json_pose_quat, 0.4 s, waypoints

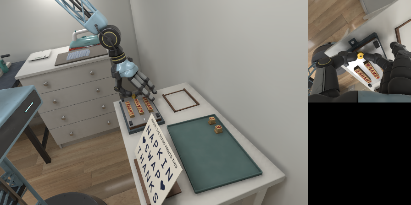R 500 356 39, 15 -5 -99, 91 -37 16, 15, tips 0 -18 156, 30 95 176, 0 20 160, -30 102 174. Base. Camera 583 -400 502, 1 82 -57, 99 -9 -12
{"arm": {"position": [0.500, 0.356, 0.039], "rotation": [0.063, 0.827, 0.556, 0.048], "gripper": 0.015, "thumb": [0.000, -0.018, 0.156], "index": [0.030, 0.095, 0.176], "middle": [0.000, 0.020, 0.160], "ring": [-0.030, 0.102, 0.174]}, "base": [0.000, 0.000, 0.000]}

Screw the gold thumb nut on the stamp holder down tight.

{"arm": {"position": [0.499, 0.356, 0.037], "rotation": [0.046, 0.795, 0.604, 0.035], "gripper": 0.018, "thumb": [0.000, -0.021, 0.158], "index": [0.030, 0.096, 0.175], "middle": [0.000, 0.020, 0.159], "ring": [-0.030, 0.103, 0.174]}}
